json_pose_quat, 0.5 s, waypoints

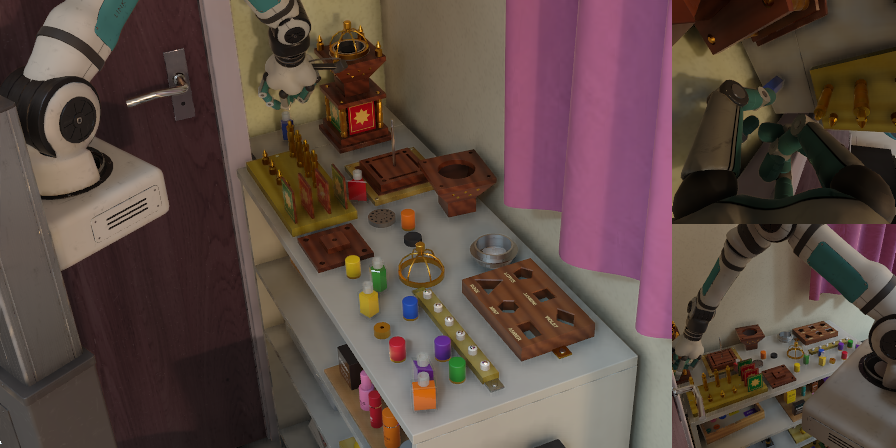R 689 189 121, 25 35 -90, -96 20 -19, 33, tips 0 -29 147, -21 7 88, -10 -13 112, -17 23 146, -39 -13 146. Base. Camera -594 -1286 1115, 57 61 -55, 69 -72 -8
{"arm": {"position": [0.689, 0.189, 0.121], "rotation": [0.216, -0.631, 0.743, 0.055], "gripper": 0.033, "thumb": [0.000, -0.029, 0.147], "index": [-0.021, 0.007, 0.088], "middle": [-0.010, -0.013, 0.112], "ring": [-0.017, 0.023, 0.146], "little": [-0.039, -0.013, 0.146]}, "base": [0.000, 0.000, 0.000]}

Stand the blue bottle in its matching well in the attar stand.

{"arm": {"position": [0.718, 0.248, 0.103], "rotation": [0.267, -0.522, 0.808, 0.053], "gripper": 0.035, "index": [-0.020, 0.007, 0.093], "middle": [-0.012, -0.016, 0.105], "ring": [-0.018, 0.023, 0.146]}}
